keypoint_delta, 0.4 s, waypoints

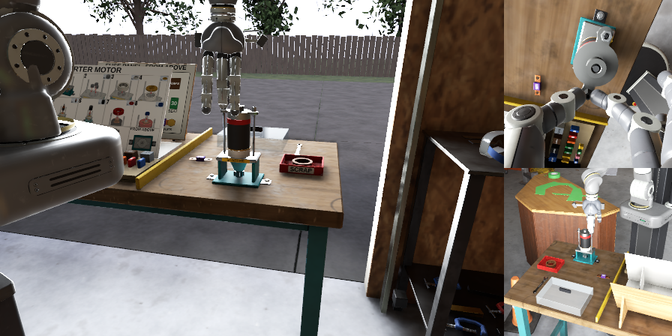R -67 123 829, -1 100 0, 1 0 -100, 5, tips 0 -15 175, 30 94 177, 0 13 177, -30 105 172. Base. Camera 329, 0 34 94, 100 -1 0

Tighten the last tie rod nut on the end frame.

R500497500509501493492501505i500500500m500500500r500500500 B500500500
